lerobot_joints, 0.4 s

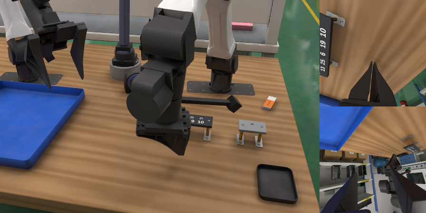R joints 45 -25 134 18 92 -1, 296 -72 136, 58 54 -61, -70 71 -3, 75. L joints 20 26 89 66 84 -64, 402 200 41, -7 -9 -99, 99 11 -8, 4. Camera 893 211 469, -83 -9 -55, -11 99 0
{"right_j1.pos": 45.0, "right_j2.pos": -24.6, "right_j3.pos": 134.2, "right_j4.pos": 17.8, "right_j5.pos": 91.6, "right_j6.pos": -1.0, "right_grip.pos": 100, "left_j1.pos": 19.6, "left_j2.pos": 26.5, "left_j3.pos": 89.4, "left_j4.pos": 66.4, "left_j5.pos": 83.6, "left_j6.pos": -64.1, "left_grip.pos": 5}

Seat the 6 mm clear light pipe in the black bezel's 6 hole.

{"right_j1.pos": 45.0, "right_j2.pos": -24.6, "right_j3.pos": 134.2, "right_j4.pos": 17.8, "right_j5.pos": 91.6, "right_j6.pos": -1.0, "right_grip.pos": 100, "left_j1.pos": 20.3, "left_j2.pos": 24.6, "left_j3.pos": 92.5, "left_j4.pos": 64.6, "left_j5.pos": 86.4, "left_j6.pos": -33.8, "left_grip.pos": 5}
